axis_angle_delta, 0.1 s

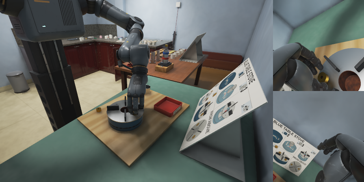R 598 70 557, 0 0 -100, 100 0 0, 96, tips 17 -13 122, 29 106 123, 6 107 125, -18 107 121. L 557 -14 100, 0 2 -100, -46 89 2, 28, tips 16 -25 123, 26 -70 125, 6 -69 124, -13 -40 66. Camera 823 -386 424, -50 73 -47, 83 56 -1

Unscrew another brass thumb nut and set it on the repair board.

right position: 0.0 -0.1 0.0
left position: 0.3 0.0 0.2; rotation: -0.02 0.04 -1.00 21.0; gripper: 2.7; thumb: 0.0 0.0 0.0; index: 0.0 -0.1 0.0; middle: 0.0 0.1 0.0; ring: 0.0 0.0 0.0
